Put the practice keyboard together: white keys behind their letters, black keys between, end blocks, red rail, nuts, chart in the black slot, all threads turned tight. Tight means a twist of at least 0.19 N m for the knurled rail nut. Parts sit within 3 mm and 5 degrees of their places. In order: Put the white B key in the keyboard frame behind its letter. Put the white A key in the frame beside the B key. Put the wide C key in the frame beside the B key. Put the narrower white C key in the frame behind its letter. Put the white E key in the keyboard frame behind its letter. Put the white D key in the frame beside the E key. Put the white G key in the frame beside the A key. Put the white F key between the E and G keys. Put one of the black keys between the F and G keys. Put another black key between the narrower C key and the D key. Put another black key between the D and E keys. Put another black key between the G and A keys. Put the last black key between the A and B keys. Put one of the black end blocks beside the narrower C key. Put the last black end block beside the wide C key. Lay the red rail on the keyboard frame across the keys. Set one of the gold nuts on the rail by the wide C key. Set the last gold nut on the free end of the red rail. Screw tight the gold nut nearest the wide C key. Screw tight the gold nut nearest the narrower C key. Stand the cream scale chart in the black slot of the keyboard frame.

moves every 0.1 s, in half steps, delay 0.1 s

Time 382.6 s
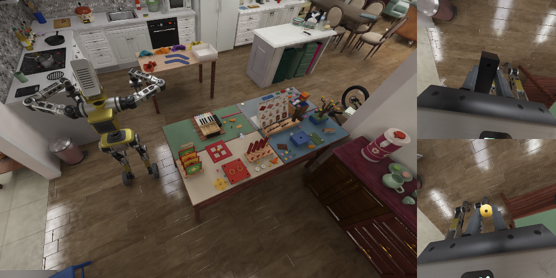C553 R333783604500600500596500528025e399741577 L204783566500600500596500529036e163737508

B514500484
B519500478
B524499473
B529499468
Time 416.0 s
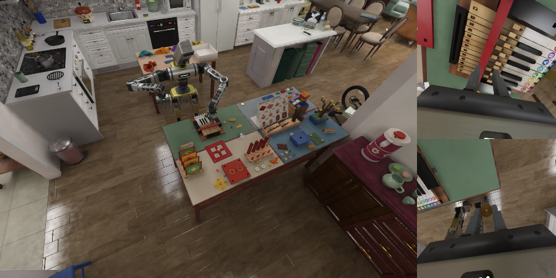C553 R404784550500600500406500465025e337741573 L519823547500600500439500579036e548751612

L576502576500440500500e565488577
L577508577500438500500
L577506577500438500500
L575508578501438502500
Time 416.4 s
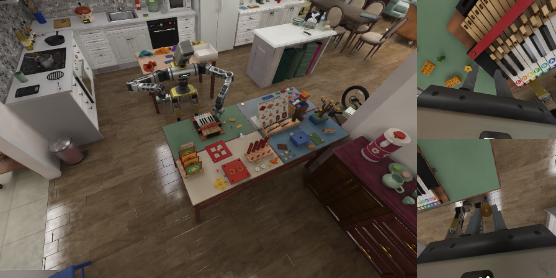C553 R405784550500600500406500465025e337741573 L535824564501600499410501543036e560749630

L575508578501438502500
L577508577500438500500
L576506576500438500500e524496586
L576506576500438500500e515496584
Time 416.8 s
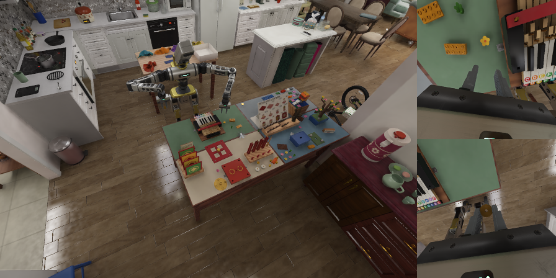C553 R405784550500600500406500465025e337741573 L552825582500600499400500497036e567750650

L576506576500438500500e511500584
L577508577503438501500
L577506577500438500500
L577506577500438500500
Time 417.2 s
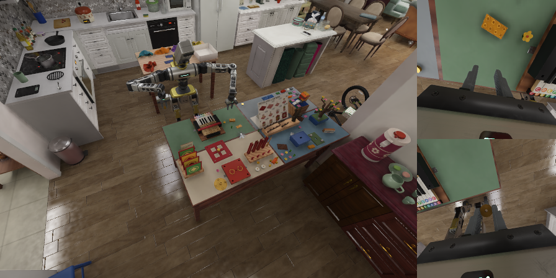C553 R404784550500600500406500465025e337741573 L569826598500600499413500451036e568750668

L577506577500438500500
L577506577500438500500
L577506577502438499500
L576508576502438499500
